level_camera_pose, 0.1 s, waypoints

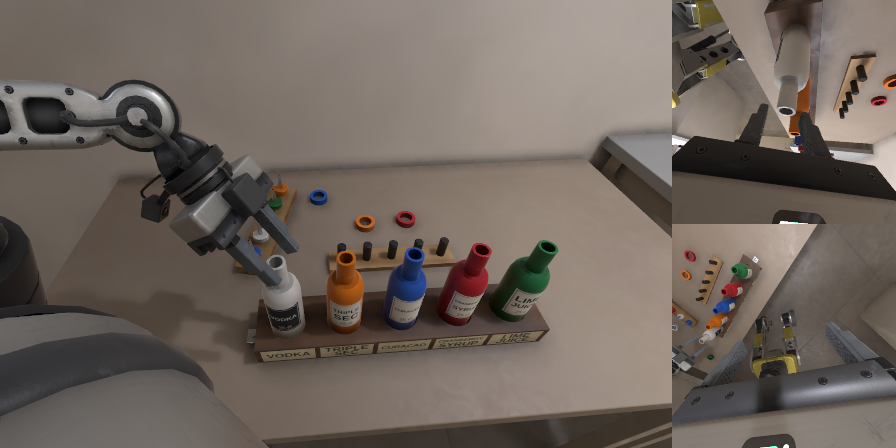R 323 -2 93, 0 100 0, 81 0 -59, 110. L -71 320 256, 54 82 -18, 32 0 95, 44. Base. Head 36 45. Camera 1300, 0 71 71, 100 0 0
R581499273500600500581500441110 L482580314554582482532500595044 B500500500 E500500

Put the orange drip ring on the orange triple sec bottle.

L484572316554582481533500594062 E499500
